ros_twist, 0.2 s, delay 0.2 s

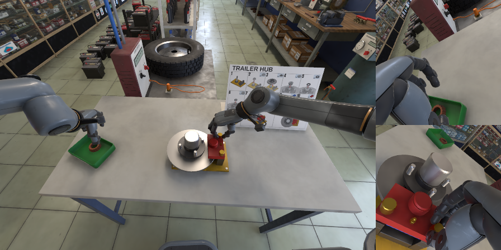R 519 -153 966, 0 0 -100, 23 97 0, 14, tips 21 33 122, 25 60 123, 6 68 125, -14 43 56. L 489 304 1038, 1 0 -100, -97 -26 -1, 29, tips 18 -16 108, 27 -78 109, 6 -44 75, -13 -40 66. Head -2 49. Camera 127 -3 1480, 66 -2 -75, -4 -100 0

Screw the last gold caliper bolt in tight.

right_twist: {linear: {x: 0.006, y: -0.005, z: 0.013}, angular: {x: -0.01, y: -0.03, z: 1.99}}
right_gripper: {position: 0.000}
right_thumb: {thumb_x: 0.000, thumb_y: 0.000, thumb_z: 0.000}
right_index: {index_x: 0.000, index_y: -0.008, index_z: 0.000}
right_middle: {middle_x: 0.000, middle_y: 0.000, middle_z: 0.000}
right_ring: {ring_x: 0.000, ring_y: 0.000, ring_z: 0.000}
left_twist: {linear: {x: 0.000, y: 0.000, z: -0.002}, angular: {x: 0.00, y: 0.00, z: 0.00}}
left_gripper: {position: 0.029}
left_thumb: {thumb_x: 0.000, thumb_y: 0.000, thumb_z: 0.000}
left_index: {index_x: 0.000, index_y: 0.000, index_z: 0.000}
left_middle: {middle_x: 0.000, middle_y: 0.000, middle_z: 0.000}
left_ring: {ring_x: 0.000, ring_y: 0.000, ring_z: 0.000}
head: {pan: 0.00, tilt: 0.00}
